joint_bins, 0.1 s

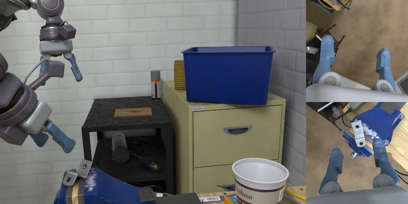R joints 144 57 53 107 48 -32 97, 432 -204 1175, 35 52 -78, 83 -56 0, 50. L joints 146 7 62 76 70 -58 92, 399 43 1243, 8 -21 -98, -94 -33 -1, 72. Torso joints 701. Base. Camera 571 -707 1363, 7 97 -25, 100 -8 -4

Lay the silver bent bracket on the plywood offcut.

128 128 128 128 128 128 128 177 128 128 128 128 128 128 128 255 128 128 128 128
